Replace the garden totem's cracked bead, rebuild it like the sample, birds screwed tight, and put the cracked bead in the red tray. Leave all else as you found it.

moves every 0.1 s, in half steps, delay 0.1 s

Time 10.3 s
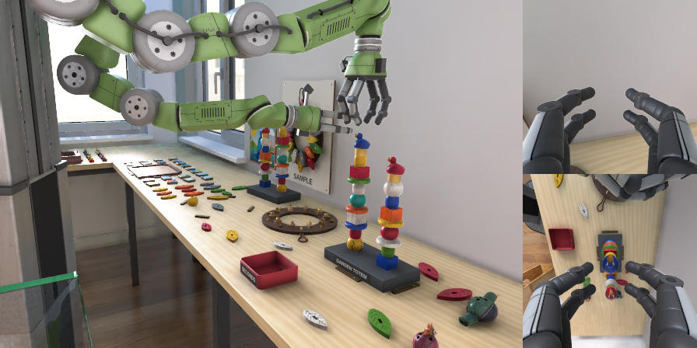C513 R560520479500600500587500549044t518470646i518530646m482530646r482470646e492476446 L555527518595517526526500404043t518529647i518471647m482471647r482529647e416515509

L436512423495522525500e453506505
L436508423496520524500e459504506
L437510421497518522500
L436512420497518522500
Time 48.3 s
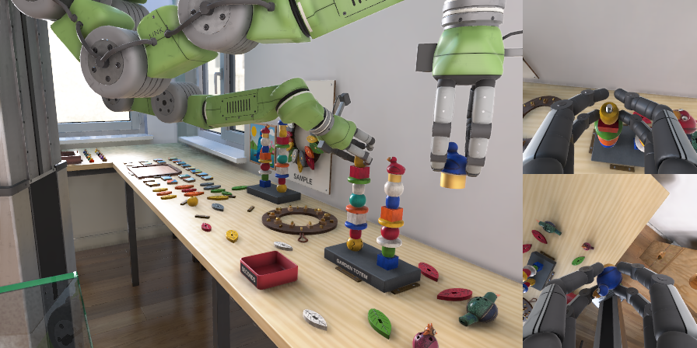C513 R558523362500600500458500409017t518484644i518518645m482512644r482483645e486479388 L561541480571550549557500418005t518513643i518492643m482480646r482520646e448512488

R497496505
R497496508
hold
hold
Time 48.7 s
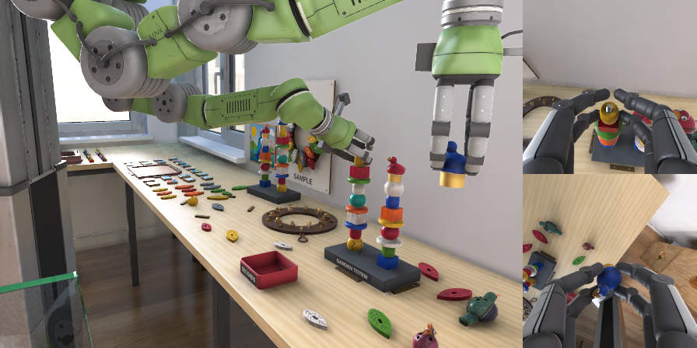C513 R558523362500600500458500409017t518484644i518518645m482512644r482483645e486479388 L561541480571550549557500418005t518512643i518492642m482480646r482520646e448512488

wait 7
Rr500516493
L498494503
L498478503
L499456502
L498430503
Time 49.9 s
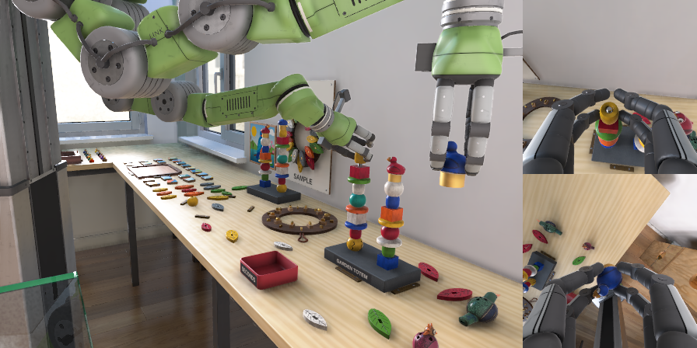C513 R558523362500600500458500409017t518484644i518518645m482512644r482483645e486479388 L561536480571550549557500418005t518512643i518492642m482480646r482520646e448510488

L497422515500498500500
L498458549500496500500
L499502577500494500500
L499542587500494500500
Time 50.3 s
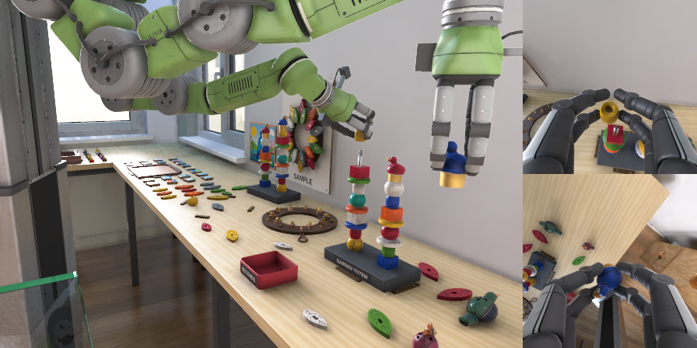C513 R558523362500600500458500409017t518484644i518518645m482512644r482483645e486479388 L561527489570550551559500419004t518512643i518492642m482480646r482520646e448508491

L497568583500494500500
L494582573500492500500
L492586562501492498500
L492592550501492498500
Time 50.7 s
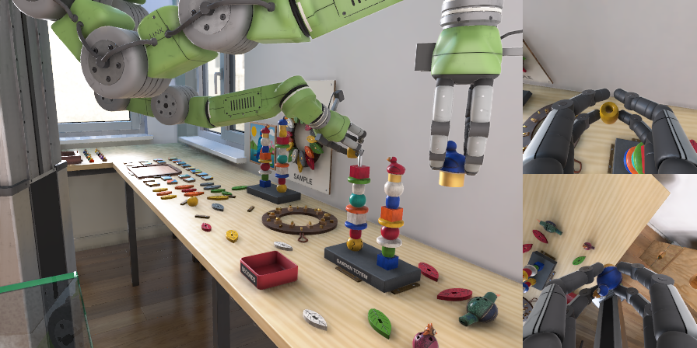C513 R558523363500600500458500409017t518484644i518518645m482512644r482483645e486479388 L560545505567550554563500422004t518512643i518492642m482480646r482520646e445516497

L491598542500492500500
L488602535500492500500
L487602530500492500500
L487602523500492500500
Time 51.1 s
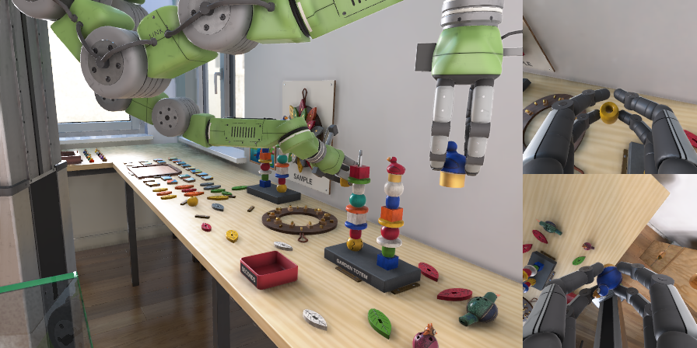C513 R558523362500600500458500409017t518484644i518518645m482512644r482483645e486479388 L559567513563550559568500426004t518512643i518492642m482480646r482520646e445523499

L487606515500494500500
L490606510498494499500
L493602507498494499500
R496498502 L495586504
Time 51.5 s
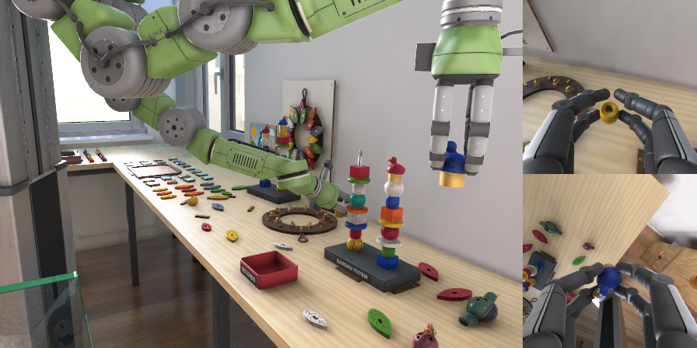C513 R558523362501600500458500409017t518484644i518518645m482512644r482483645e486479388 L557591516560550562572500430004t518512643i518492642m482480646r482520646e451528497

L496568502t500501500i500499500m500512496
L496544502500500500500t500505502i500493502m500506498r500495498
L494524501t500512503i500484504m500496500r500504500e515504496
L496510502t500515503i500480504m500491501r500509501e506504499
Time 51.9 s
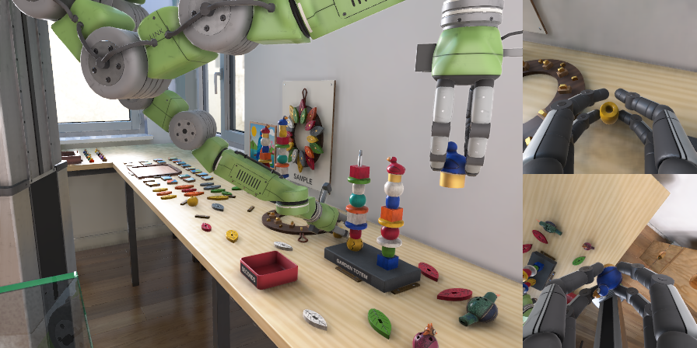C513 R558523362500600500458500409017t518484644i518518645m482512644r482483645e486479388 L557602516560549563572500431016t518518645i518486644m482479646r482521646e456529496

L496502502m500490500r500509500
Lm500493500
Lm500497500r500503500
hold
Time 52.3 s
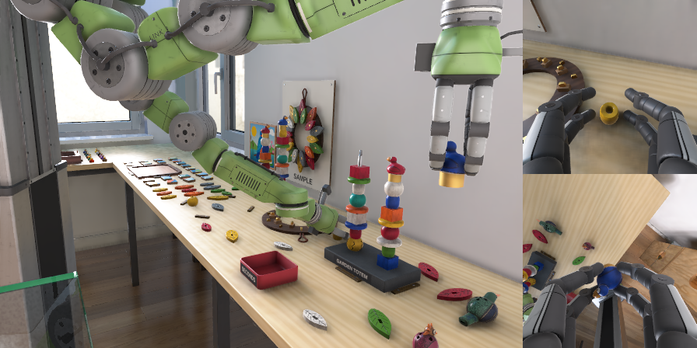C513 R558523362500600500458500409017t518484644i518518645m482512644r482483645e486479388 L557602516560550562572500430042t518529647i518471647m482470647r482529646e456530496

hold
L498498503m500501500
hold
L498498503
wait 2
L496480502t500501500i500499500m500499500
L494458501t500502500i500498500m500498500r500501500
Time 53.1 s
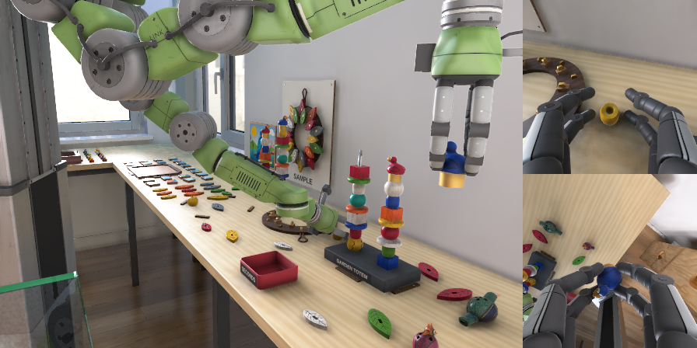C513 R558523362500600500458500409017t518484644i518518645m482512644r482483645e486479388 L557601516560550562572500430042t518529647i518471647m482471647r482530647e455530496

Rm500495498 L487436491500502500500
L479420478500504500500
L464422461500504500500r500501500e446500502
L452430446500506500500
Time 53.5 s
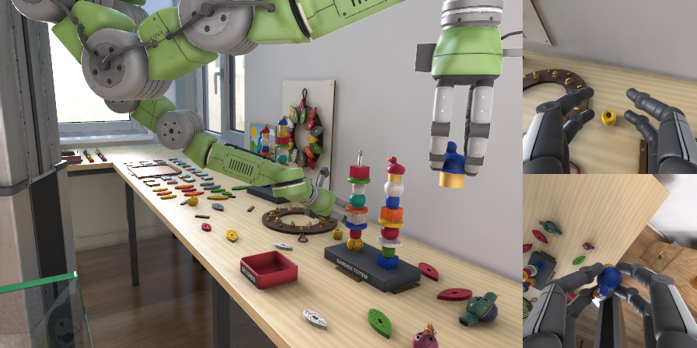C513 R558523362500600500458500409017t518485644i518518645m482512644r482483645e486479388 L554587513561550561570500429045t518531647i518469647m482469647r482530647e447529497

L448436438501508498500
L452438436501508498500
L457436435500508500500
L464432432500508500500
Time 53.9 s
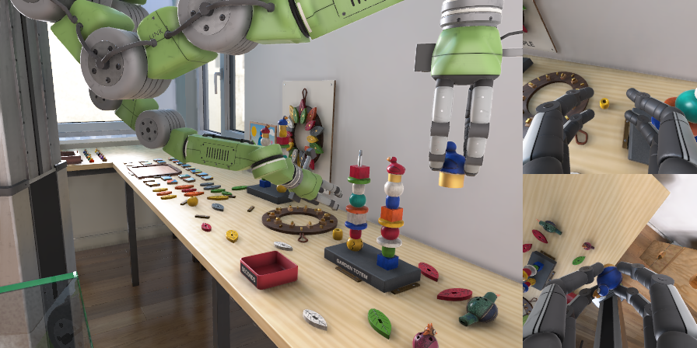C513 R558523362500600500458500409017t518485644i518518645m482512644r482483645e486479388 L542572496566550556565500424046t518531647i518469647m482469647r482531647e433528497

L474430432500508500500
L488426432500508500500
L508424435500506500500
L526428440500506500500
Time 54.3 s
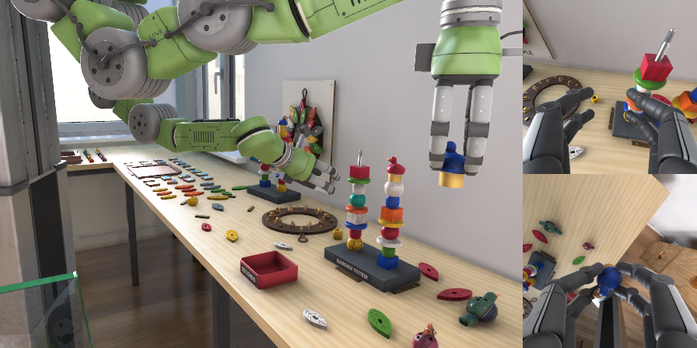C513 R557523362500600500458500409017t518485644i518518645m482512644r482483645e486479388 L540556481569550552560500420046t518531647i518469647m482469647r482531647e433523493

L551438457500508500500
L569452479500506500500
L571478509
L562500530t500497500i500503500m500503500r500497500
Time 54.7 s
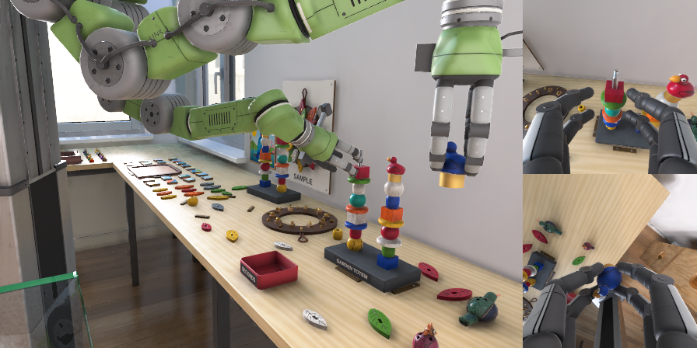C513 R558523362500600500458500409017t518485644i518518645m482512644r482483645e486479388 L554546476571550550557500418046t518531647i518469647m482469647r482531647e444518487

L544510532t500491500i500509500m500509500r500492500
L525508524t500487500i500512500m500512500r500488500
L508504513t500488500i500512500m500512500r500488500
Lt500494500i500506500m500506500r500497500
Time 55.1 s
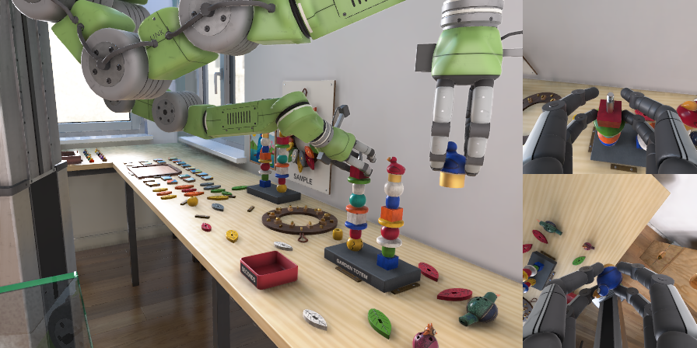C513 R558523363500600500458500409017t518485644i518518645m482512644r482483645e486479388 L561548480571550550557500418026t518520647i518478647m482477647r482523647e448517488

L498500503t500499499m500503499
Lt500497498i500504498m500508497r500492497
Lt500494497i500509496m500513495r500487495
Lt500492497i500512495m500516494r500484494
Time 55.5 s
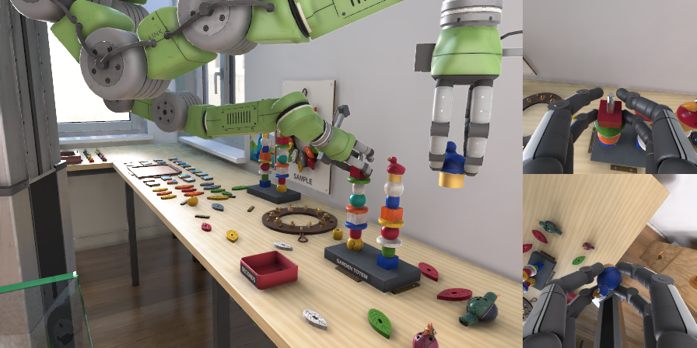C513 R558523362500600500458500409017t518485644i518518645m482512644r482483645e486479388 L561548480571550549557500418015t518515645i518484646m482478647r482523647e449517488

Lr500484495
L498500503i500504498m500515495
Lt500499500i500501500
hold
hold
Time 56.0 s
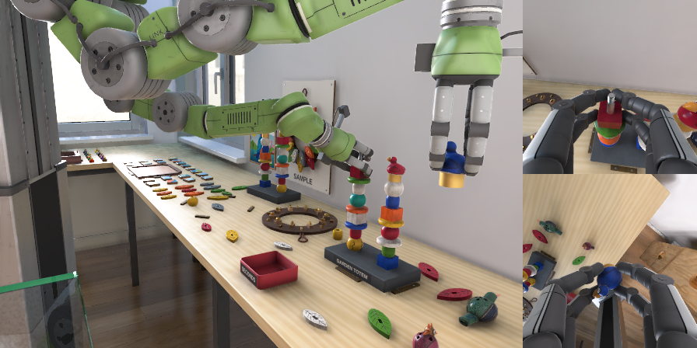C513 R557523362500600500458500409017t518485644i518518645m482512644r482483645e486479388 L561548480571550549557500418000t518509643i518493642m482479647r482523646e449517488

hold
L498482503
L498462503
L499432502
L495412504
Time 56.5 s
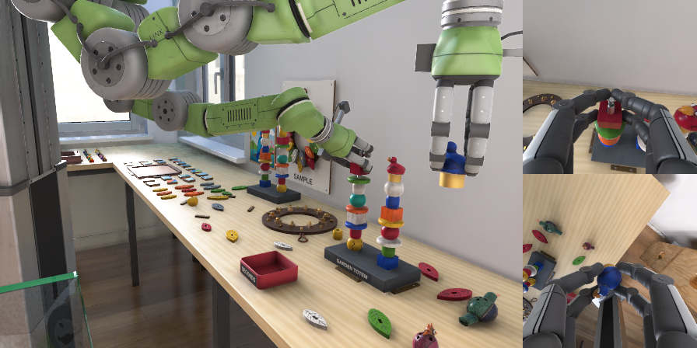C513 R558523362500600500458500409017t518485644i518518645m482512644r482483645e486479388 L561543481571551549557500418000t518508643i518493642m482479647r482523646e449515488

L478414507501502498500
L461440512
L441498516500502500500
L428550517500504500500
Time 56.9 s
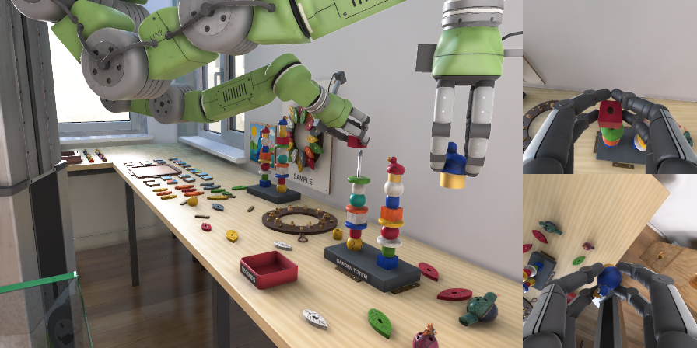C513 R558523362500600500458500409017t518485644i518518645m482512644r482483645e486479388 L555528482572550548556500417000t518508643i518493642m482479646r482523647e442514491

L426576517500504500500
L427582518500504500500
L428584517500504500500
L428584517500504500500
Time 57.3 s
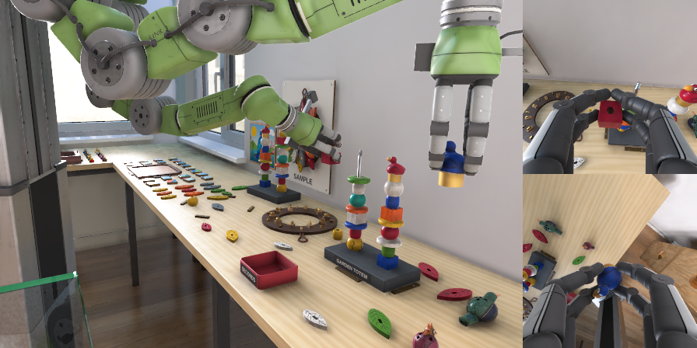C513 R557523363500600500458500409017t518485644i518518645m482512644r482483645e486479388 L541542485573550546553500415000t518508643i518493642m482479646r482523647e430521497

L428582517500504500500
L427580518500506500500
L427580518500506500500
L430582518500504500500
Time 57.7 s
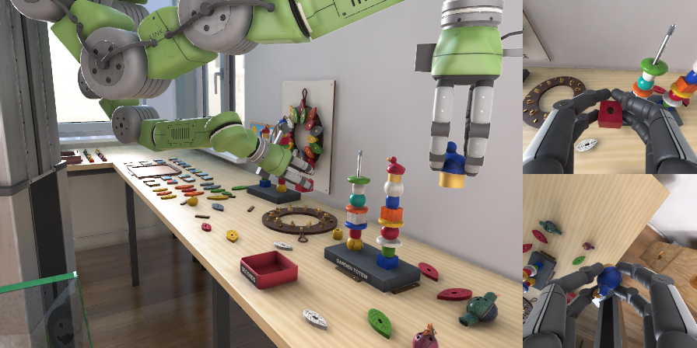C513 R558523362500600500458500409017t518485644i518518645m482512644r482483645e486479388 L526561488575550543549500413000t518508643i518493642m482479646r482523647e415528506

L431584516500504500500
Rt500507497m500495499 L435586514500504500500
L445592513500504500500
L458596512500504500500
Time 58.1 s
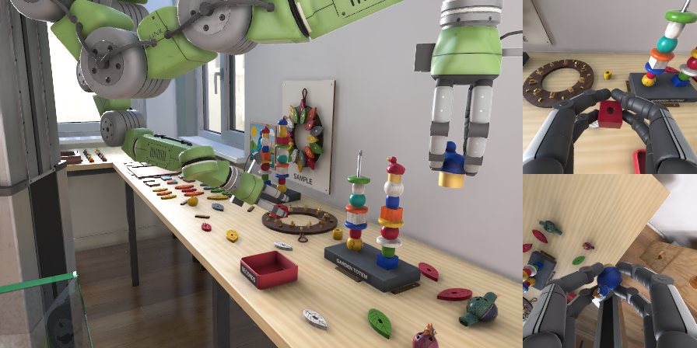C513 R557523362500600500458500409017t519485644i518518645m482513644r482483645e486479388 L511579491577550540546500411000t518508643i518493642m482479646r482523647e405531514

L476586508500504500500
L489572502r500484495
L494550501t500505501i500495501m500508497r500489497
L497528501t500515502i500484503m500498499r500500499
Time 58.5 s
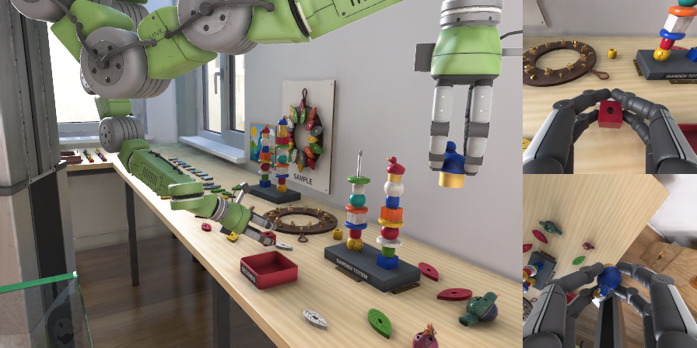C513 R558523362500600500458500409017t519485644i518518645m482513644r482483645e486479388 L505598493578550538544500410000t518508643i518493642m482479646r482523647e404536515

L497512501t500521503i500477504m500491500r500507500
Lt500517502i500481503m500490500r500508500
Lr500508500
Lm500496500r500503500
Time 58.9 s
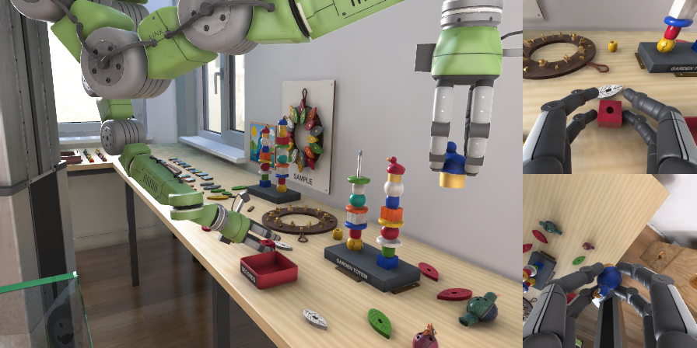C513 R558523362500600500458500409017t519485644i518518645m482513644r482483645e486479388 L505603493578550538544500410042t518529646i518472646m482471646r482529647e405537515

Li500498500m500499500
hold
hold
L498498499
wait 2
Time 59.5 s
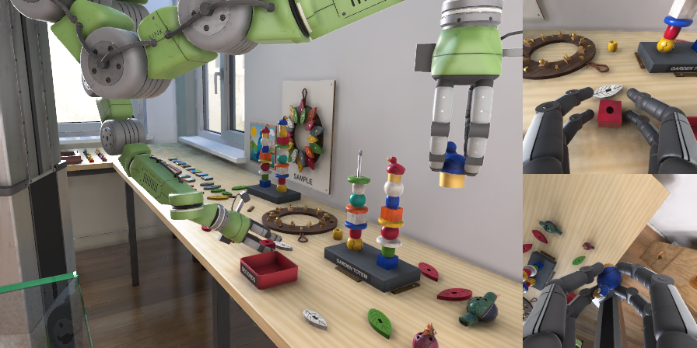C513 R558523362500600500458500409017t519485644i518518645m482513644r482483645e486479388 L505602492578550538544500410046t518531647i518469646m482469646r482531647e405537515

hold
L499480502t500506500i500494500m500494500r500506500e498490503
Re506506499 L502458501t500510500i500489500m500490500r500510500e494484506
L511434495500498500500
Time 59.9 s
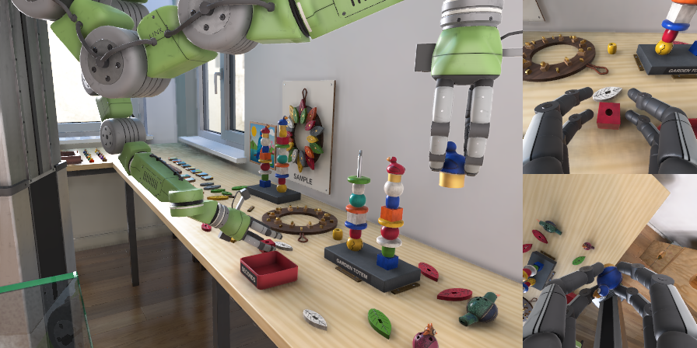C513 R558523362500600500458500409017t519485644i518518645m482513644r482483645e487479388 L505598492578550538544500410056t518536647i518465647m482464646r482536647e404535515

L524418490500496500500i500494500
L545416480500494500500
L563424470500494500500
L571428466500494500500
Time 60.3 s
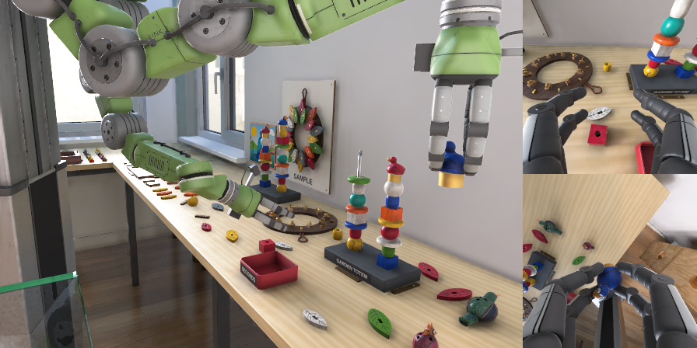C513 R557523362500600500458500409017t519485644i518518645m482513644r482483645e487480388 L515581488576550541547500412066t518541647i518459647m482459646r482541647e409532510

L571428466500492500500
L571428466501492498500
L570430468501492498500
L570428468500492500500
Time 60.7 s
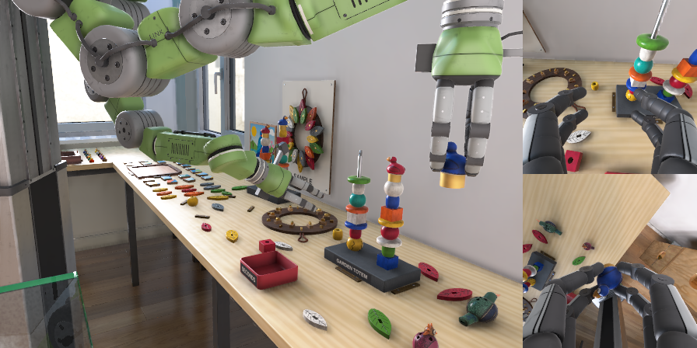C513 R558523362500600500458500409017t519485644i518518645m482513644r482483645e487480388 L529567481574550545552500414066t518541647i518459647m482459646r482541647e420530502

L572430469500494500500
L576438477498496499500
L583448488498496499500
L577474511
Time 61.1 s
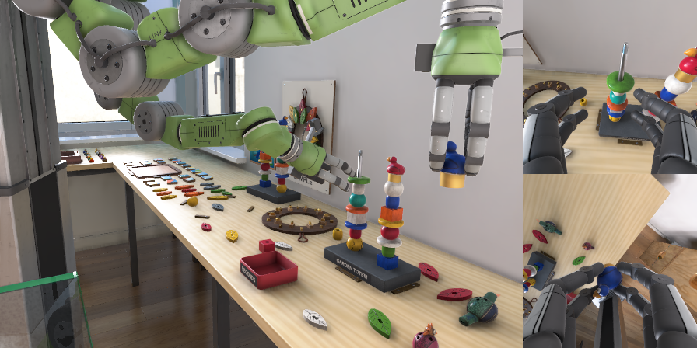C513 R558523362501600500458500409017t519485644i518518645m482513644r482483645e487480388 L549552475571550549557500418066t518541647i518459647m482459646r482541647e441521488

L566496530t500497500i500503500m500503500r500497500
L545508533t500491500i500508500m500508500r500492500
L525508524t500488500i500512500m500512500r500488500
Rt500506498m500494498r500516493 L508504513t500488500i500512500m500512500r500488500
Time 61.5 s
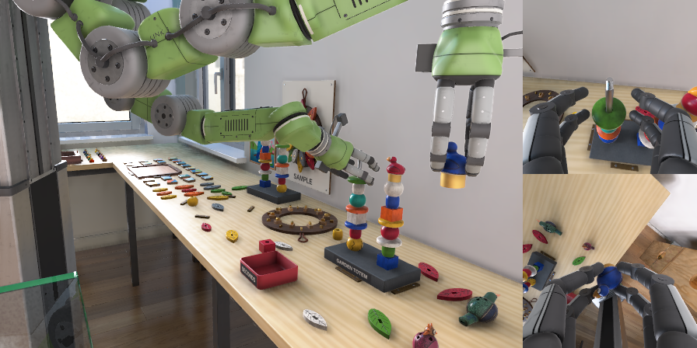C513 R558523363500600500458500409017t519485644i518518645m482513644r482483645e486480388 L561553480571550549557500418052t518533647i518465647m482465646r482535647e448519488

L499500504500500500500t500498500i500503500m500503500r500497500
Lt500498499i500505499m500507499r500493499
Lt500496498i500508497m500512497r500487497
Lt500494498i500509497m500513497
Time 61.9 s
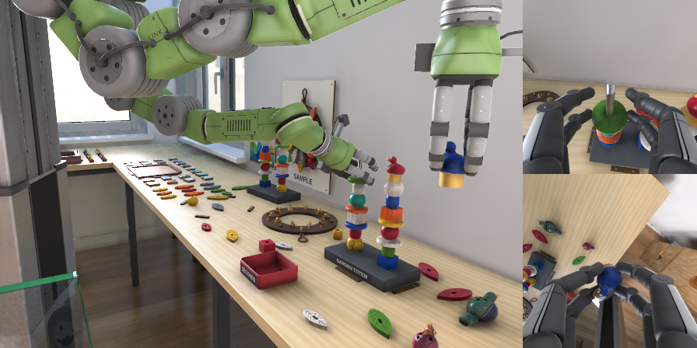C513 R557523362500600500458500409017t519485644i518518645m482512644r482483645e486480388 L561553480571550549557500418041t518528646i518472646m482467647r482533647e449519488

Lt500496499r500487497
hold
Li500501500
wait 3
L498484503
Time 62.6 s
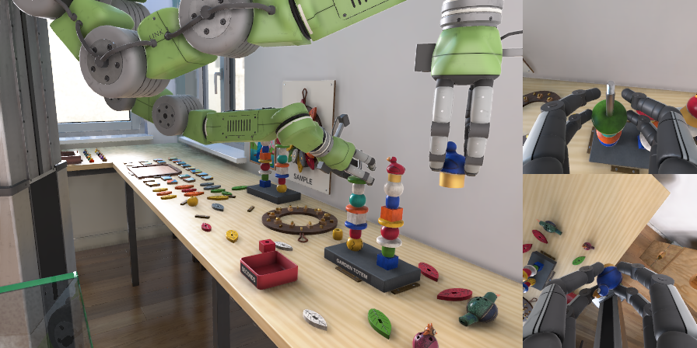C513 R558523362500600500458500409017t519485644i518518645m482512644r482483645e487480388 L561553480571550549557500418028t518523645i518479644m482467646r482532646e449519488

L496464502
L496438502
L499416502
L496402502
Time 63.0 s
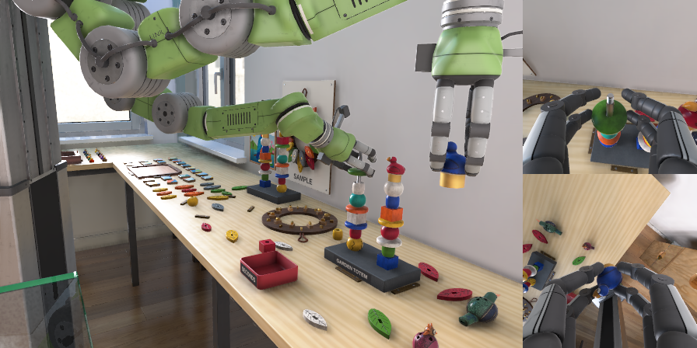C513 R558523362500600500458500409017t519485644i518518645m482512644r482483645e486480388 L561546480571550549557500417028t518523645i518480644m482467646r482532646e448517488

L488404504
L456440504
L422484508
L408524510500498500500
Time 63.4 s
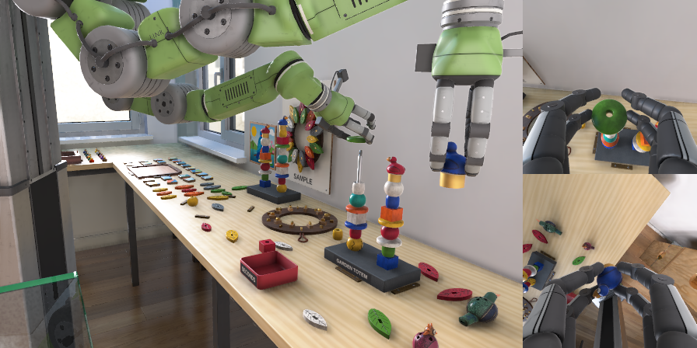C513 R558523362500600500458500409017t519485644i518518645m482512644r482483645e486480388 L555528481571550549556500417028t518523645i518480644m482467646r482532646e442514490

L408546510
L410558512
L413564511
L416568511
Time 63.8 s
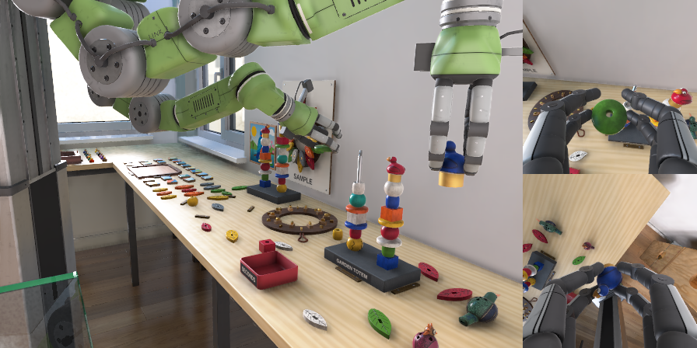C513 R557523362500600500458500409017t519485644i518518645m482512644r482483645e487480388 L537535482571550549556500417028t518523645i518480644m482467646r482532646e430520495

L417570512500496500500
L419572513
Rm500494497 L420574511
L423576511
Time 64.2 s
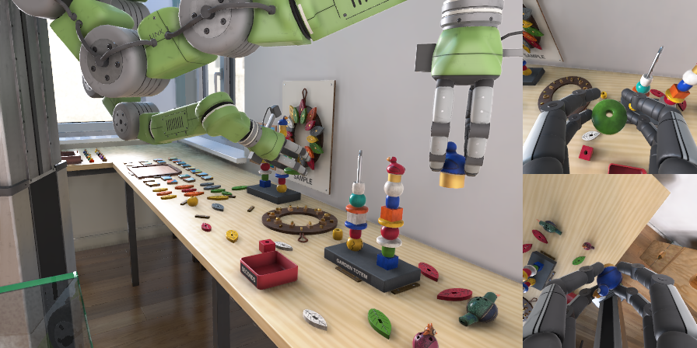C513 R558523362500600500458500409017t519485644i518518645m482512644r482483645e487480388 L518552485571550550558500418028t518523645i518480644m482467646r482532646e414526506

L427578511
Rm500494498 L432578512500498500500
L433580513
L437584511
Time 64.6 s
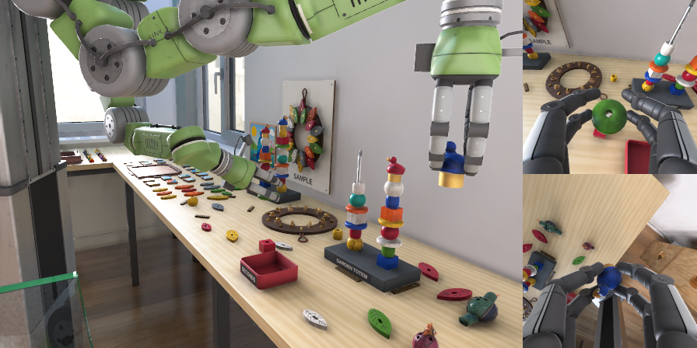C513 R557523362500600500458500409017t519485644i518518645m482512644r482483645e487480388 L504567486571550550558500419028t518523645i518480644m482467646r482532646e408529512

L443588510
L456592509
L467594506499498502500
L481582504
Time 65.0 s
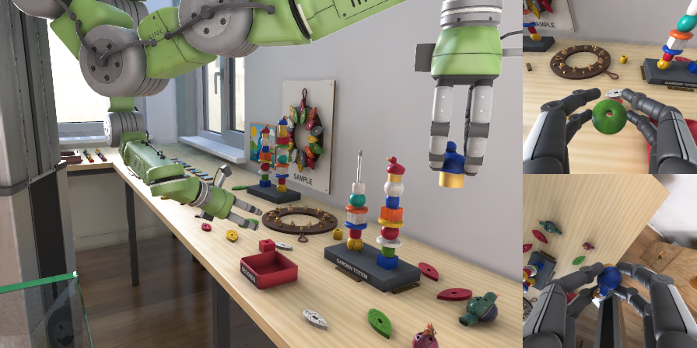C513 R558523362500600500458500409017t519485644i518518645m482512644r482483645e487480388 L492587488571549551558500419028t518523645i518480644m482467646r482532646e405532517

L492564502
L497544501t500505501i500495502m500507499r500493499
L497528501t500512502i500486503m500498500r500502500
Lt500516501i500481502m500492500r500508500
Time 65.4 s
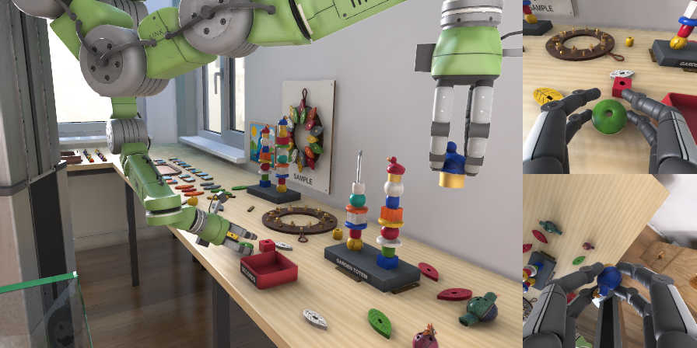C513 R558523362500600500458500409017t519485644i518518645m482512644r482483645e487480388 L490603489570550551559500419033t518526645i518477645m482467647r482532646e408537514

L498502503t500513501i500484501m500491500r500509500
Lm500492500r500508500
Lm500494500r500504500
L499496502m500495500r500501500
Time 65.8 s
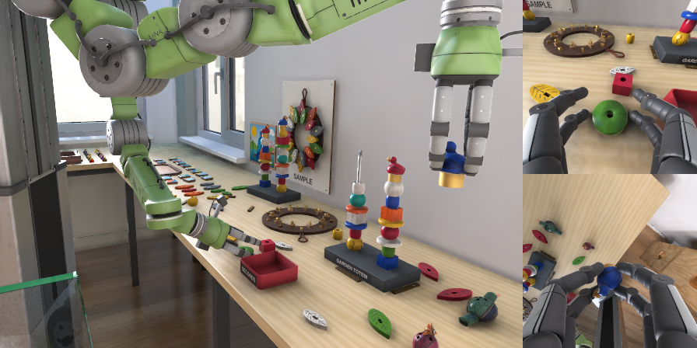C513 R557523362500600500458500409017t519485644i518518645m482512644r482483645e487480388 L490604489570550551559500419066t518541647i518460647m482460646r482541647e408537514

L499482502
L500460500m500500501
L512438496m500502500
L530424491t500497500i500503500m500503500r500497500
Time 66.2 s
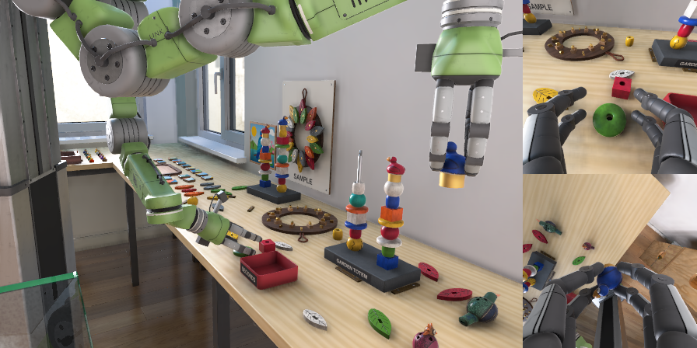C513 R558523362500600500458500409017t519485644i518518645m482512644r482483645e487480388 L490598489570551551559500419067t518541647i518459647m482456647r482541646e406535515

L553426485501500498500t500492500i500508500m500508500r500492500
L571436481t500488500i500512500m500512500r500488500
L582442478501502498500t500495500i500505500m500511500r500495500
Rt499506498 L583444477t500495500i500505500m500505500r500495500
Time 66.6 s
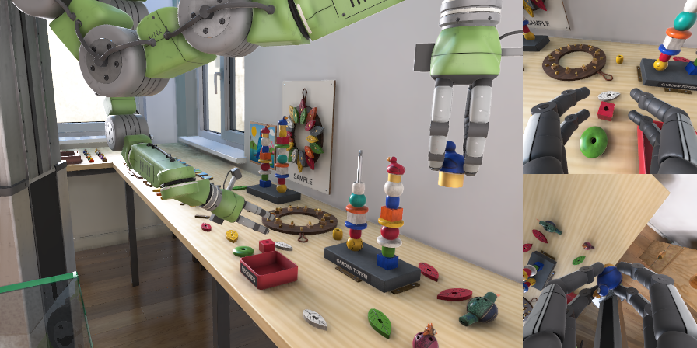C513 R557523362500600500458500409017t519485644i518518645m482512644r482483645e487480388 L503583485570550551559500419049t518532647i518467647m482466647r482533647e411533508

L583444477500502500500
L582444478t500494499i500508499m500506499r500492499
L582444478t500498500i500502500m500502500r500498500
L581444477t500501500
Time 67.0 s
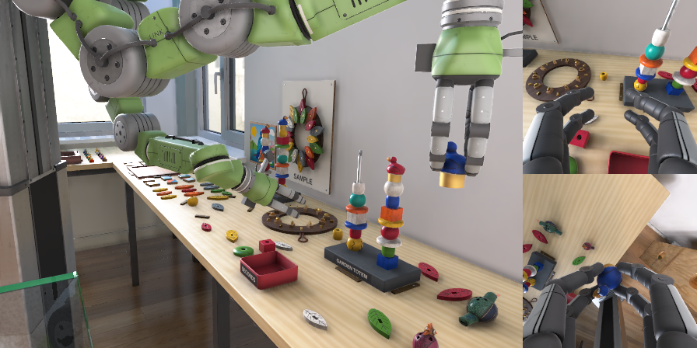C513 R558523362501600500458500409017t519485644i518518645m482512644r482483645e487480388 L523571479570550550558500419039t518527646i518472646m482471646r482528646e423530498

L582444476498502499500
L584446480
L587454489i500499500
L588466502500502500500
